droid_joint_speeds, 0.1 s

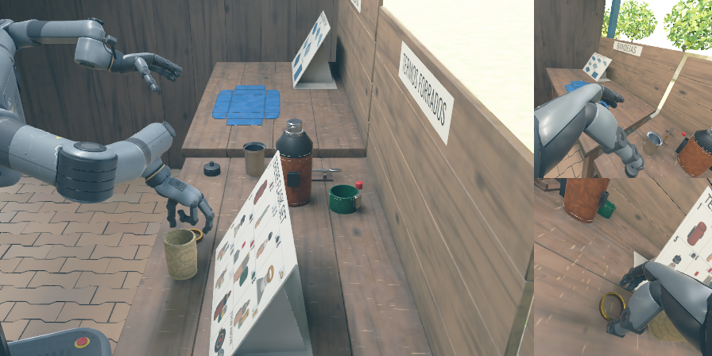R joints 64 66 -75 120 -138 86 -77, 486 -166 43, 1 -1 -100, 87 -50 1, 71, tips 17 3 124, 28 91 125, 6 91 125, -13 40 67. L joints -20 94 32 138 -134 55 -55, 512 241 295, 65 -48 -59, -67 -73 -14, 96, tips 17 13 122, 29 -106 123, 6 -107 125, -18 -107 121. Torso joints 579. Base. Camera 323 -1299 750, 27 85 -46, 95 -31 -1

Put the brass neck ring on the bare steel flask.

[-0.09, -0.08, -0.07, -0.11, -0.13, -0.12, 0.03, 0.26, 0.000, 0.000, 0.000, 0.000, 0.000, 0.000, 0.000, 0.000, 0.000, 0.000, 0.000, 0.000, 0.00, 0.01, 0.00, 0.00, 0.00, 0.00, 0.01, 0.00, 0.000, 0.000, 0.000, 0.000, 0.000, 0.000, 0.000, 0.000, 0.000, 0.000, 0.000, 0.000, 0.000, 0.000, 0.000, 0.00]
